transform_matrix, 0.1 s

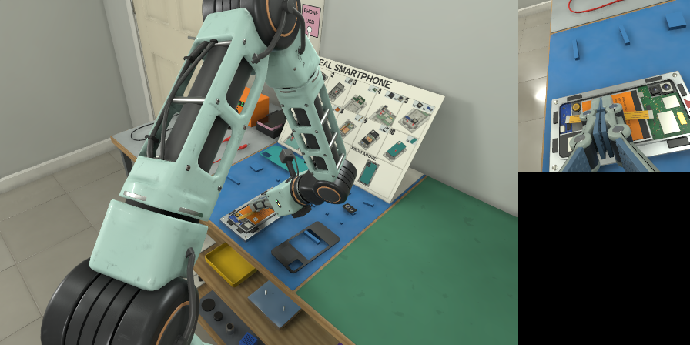R 527 11 44, 36 64 -68, 87 -49 -1, 0. Base. Camera -120 -171 647, 77 21 -60, 26 -96 0
matrix: 0.337 0.870 0.360 0.527 0.587 -0.493 0.642 0.011 0.736 -0.006 -0.677 0.044; gripper: 0.000
base: 0.000 0.000 0.000

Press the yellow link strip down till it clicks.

matrix: 0.338 0.870 0.359 0.527 0.587 -0.493 0.642 0.011 0.736 -0.006 -0.677 0.042
